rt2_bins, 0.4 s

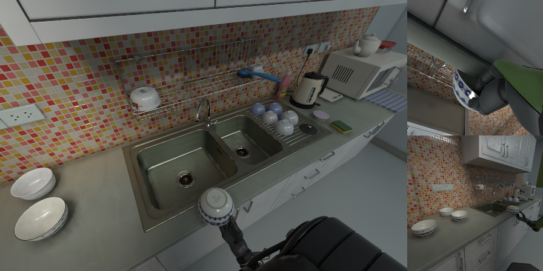R 301 -253 24, 42 2 90, 89 15 -42, 0, tips 16 42 123, 21 55 125, 5 54 124, -12 57 120. Base. Head -29 43. Camera 122 -40 702, 64 -35 -68, -48 -88 0

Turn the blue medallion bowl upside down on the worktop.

0 129 128 124 127 134 126 255 128 127 129 128 127 128 128 128 128 128 128 128 128 128 128 128 128
